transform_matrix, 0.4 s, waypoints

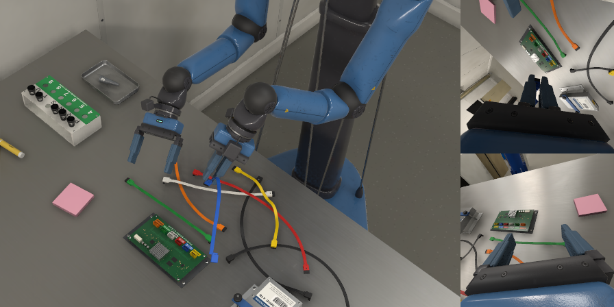R 582 -196 104, 82 20 -54, 14 -98 -14, 94. L 594 -6 202, 57 -19 -80, -32 85 -43, 13. Camera 1510 569 1589, -55 -32 -77, -54 84 4
right matrix: 0.555 0.144 0.819 0.582 -0.033 -0.980 0.195 -0.196 0.831 -0.136 -0.539 0.104; gripper: 0.094
left matrix: -0.758 -0.316 0.571 0.594 -0.498 0.846 -0.194 -0.006 -0.421 -0.431 -0.798 0.202; gripper: 0.013

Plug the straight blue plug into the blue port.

right matrix: 0.555 0.145 0.819 0.583 -0.033 -0.980 0.196 -0.197 0.831 -0.136 -0.539 0.103
left matrix: -0.834 0.134 0.535 0.659 0.094 0.990 -0.101 -0.007 -0.544 -0.034 -0.839 0.139; gripper: 0.000
